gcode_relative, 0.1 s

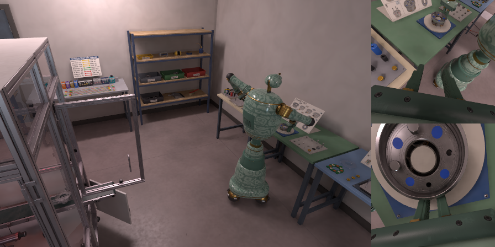R 425 -30 881, 0 11 -99, 100 -7 0, 15. L 184 464 1078, 38 -66 -65, -86 -51 0, 40. Base. Camera -1528 -1557 2198, 35 80 -49, 92 -40 0

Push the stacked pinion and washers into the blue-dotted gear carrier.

T1 G91 G1 X0.5 Y-0.9 Z1.6 A2.9 B-0.1 C0.0 S15.5
